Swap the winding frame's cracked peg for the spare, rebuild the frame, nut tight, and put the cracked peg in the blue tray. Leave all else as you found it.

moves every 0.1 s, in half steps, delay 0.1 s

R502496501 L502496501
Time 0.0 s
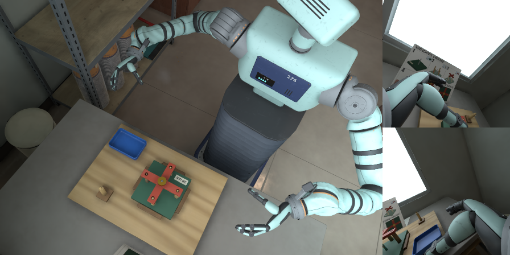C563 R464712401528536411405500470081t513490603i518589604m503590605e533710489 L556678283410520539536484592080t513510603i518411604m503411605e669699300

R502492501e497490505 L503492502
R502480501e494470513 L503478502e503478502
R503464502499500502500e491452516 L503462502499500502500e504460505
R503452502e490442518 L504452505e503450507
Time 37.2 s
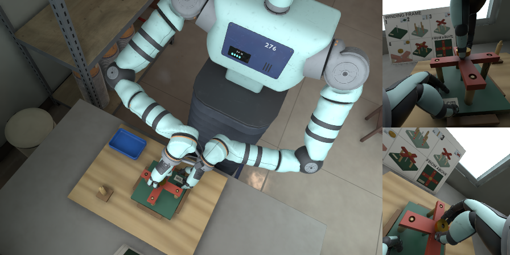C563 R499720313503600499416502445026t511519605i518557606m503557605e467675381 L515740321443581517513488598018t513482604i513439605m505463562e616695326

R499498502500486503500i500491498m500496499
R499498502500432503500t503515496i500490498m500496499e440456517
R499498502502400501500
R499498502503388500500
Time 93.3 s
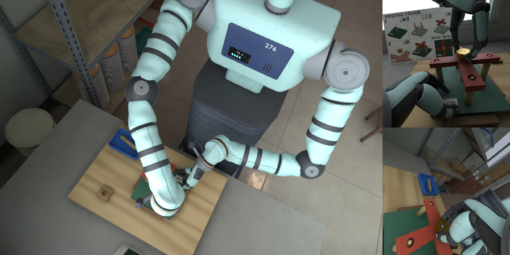C563 R500721313500600500515500599022t511522604i518556605m504555605e483652354 L515740320444581518513487598018t513482604i513439605m505463563e614691321

R497498503500620500500
R497498503500620500500
R497498503500618500500
R497498503498618499500e415500574
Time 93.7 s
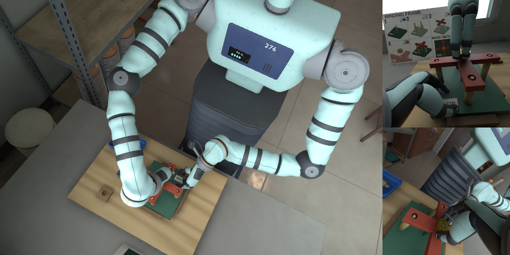C563 R500721313499600500587501550022t511522604i518556605m504555605e467653365 L515740320444581518513487598018t513482604i513439605m505463563e615691321

R499498502498618499500
R499498502498618499500
R497498503498618499500e441476568
R500498503500602497500t505518494i499486495
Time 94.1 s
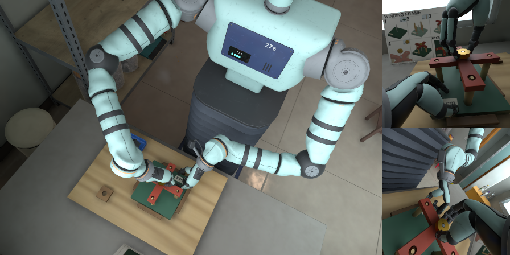C563 R499721313498600500593502463022t512523604i518557605m504556605e452650381 L515740321444581518513487598018t513482604i512439605m505463563e615691321

R500498503500580497500e477450514
R500498503498570499500
R503500505500570497500e490498515 Li499497501
R506498505500576497500e493570544
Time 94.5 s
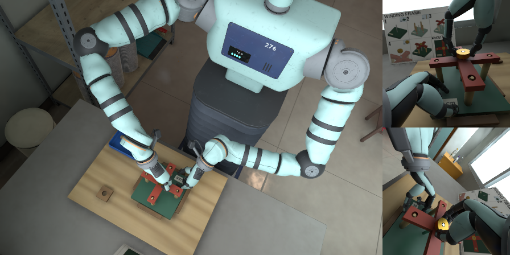C563 R499721313499600501564501423022t513523604i517557605m504555605e449641382 L515740321444581518513487598018t513482604i512439605m505463563e615691321

R503498503498584499500e505598549
R502498501497598500500
R502498501499610502500 Li499495500
R501498498499616502500
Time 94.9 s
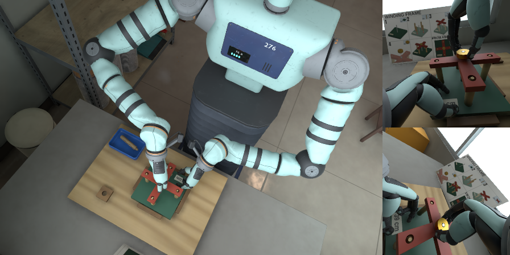C563 R499721313500600501500501400022t513523604i517557605m504555605e450658390 L515740321444581517513488598018t513482604i513440606m505463563e615691321

R501498498499618502500t503517495i500486496 Li499495500
R501498498499618502500t501508498i500494499m500498499e586576458
R501498498499618502500t499500500i500501500m500501500
R501498498499588502500i499502500m500502500
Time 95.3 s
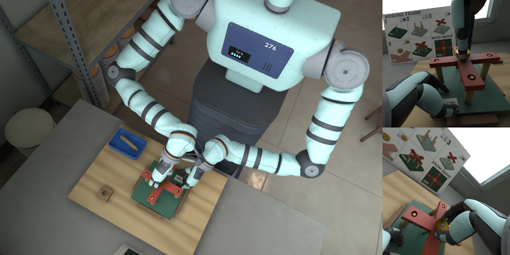C563 R499721313501600500416501446023t513520604i518557605m504555605e470679383 L515740321444581518513487598018t513482604i513439605m505463563e615691321

R503498500499538504500t500500499i499503500m500503500
Rt501499500i500503500m500503500 Li498496501
Rt502498500i500504500m500504500
Rt501492500i500508500m500509500
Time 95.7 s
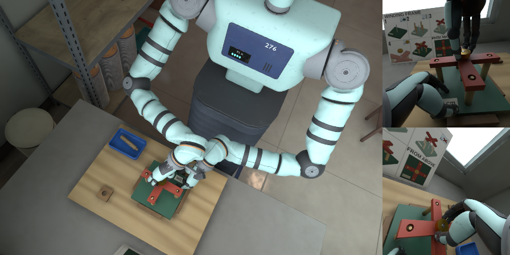C563 R500721313500600500408500461029t513518604i517560605m504559605e476683381 L515740321444581518513487598018t513482604i513439606m505463563e614691321

Rt501492500i500506500
Rt500495500
R500498500t499498500
hold
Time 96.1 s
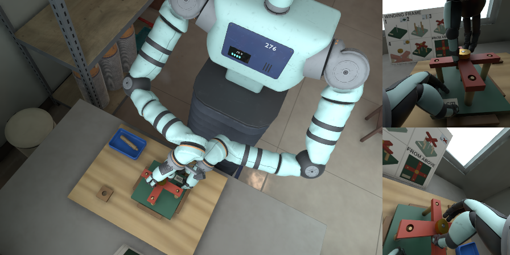C563 R499721313499600500408499461043t513512604i517566605m504567605e476683381 L515740321444581518513487598018t513482604i513440606m505463563e615691321

hold
R500498500501454498500
R500498500501406498500 Li499496500
R499496504500388500500e400420533
R499496504500384497500
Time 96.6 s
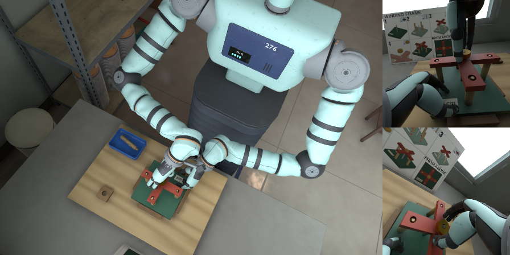C563 R500721312499600501434500424043t512512604i517566605m504567605e461671385 L515740320444581518513487598018t513482604i513440605m505463563e615691321

R500496503500384497500
R502494501500388497500
R502494501500396497500e462420501
R500496503500402497500e476408476
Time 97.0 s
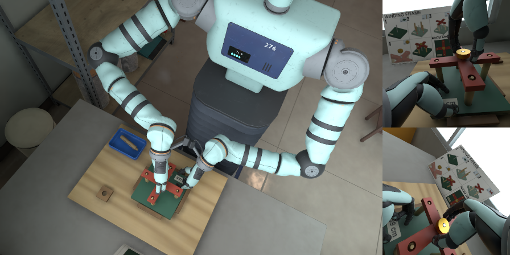C563 R500721313499600501505501400043t512512604i517566605m504567605e451660390 L515740321444581518513488598018t513482604i513439605m505463563e615691321

R499496502500412497500
R497494497500422497500
R495494496500428500500e510508488
R498494499500420500500
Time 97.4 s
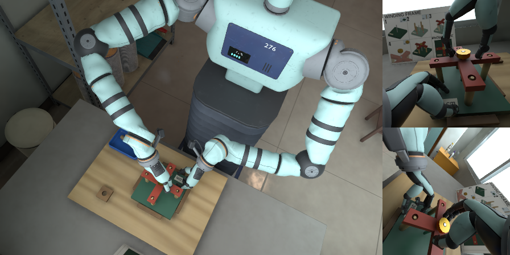C563 R499721313498600500571501430043t512512604i517566605m504567605e449645384 L515740320444581518513487598018t513482604i513440605m505463563e615691321

R500496503501404498500
R503496500501392496500
R503496500501386498500
R503496500500386500500
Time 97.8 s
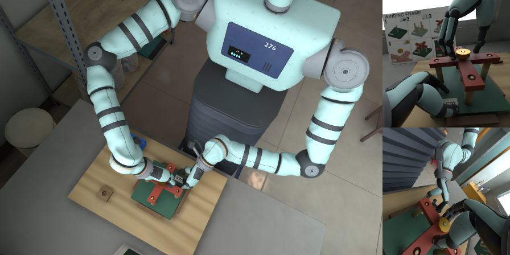C563 R499721313500600500600500498043t512512604i517566605m504567605e459653374 L515740321444581518513488598018t513482604i513439605m505463563e615691321

R501498498502388501500
R501498498500386503500
R500496500500386503500 Li498495501
R500496500500386506500e577488447
